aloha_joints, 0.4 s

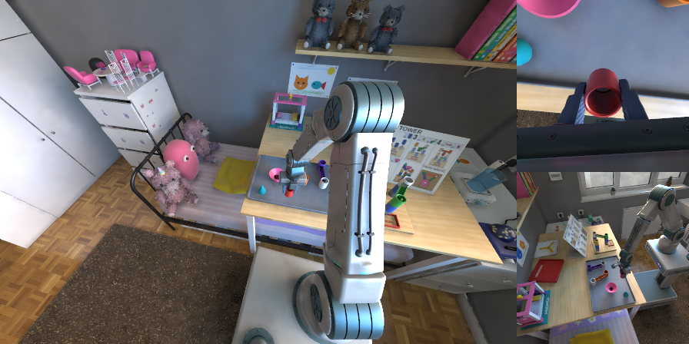R joints -15 35 5 120 -6 25 10, 470 142 92, 0 0 -100, 25 -97 0, 38. Torso joints 528. Base. Camera -2 170 783, 61 16 -78, 25 -97 0
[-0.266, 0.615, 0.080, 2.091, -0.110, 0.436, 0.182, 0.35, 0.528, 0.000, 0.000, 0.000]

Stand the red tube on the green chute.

[-0.055, 0.534, 0.067, 2.107, -0.069, 0.505, 0.069, 0.26, 0.528, 0.000, 0.000, 0.000]
